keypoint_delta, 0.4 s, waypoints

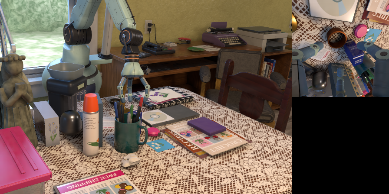R -28 465 1232, 8 94 -33, 22 -34 -91, 84, tips 0 -50 147, 43 25 147, -43 25 147. Camera 581, 2 35 94, 100 -6 0

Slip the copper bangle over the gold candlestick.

R505576488500501504502498496t500500500i499500500m501500500
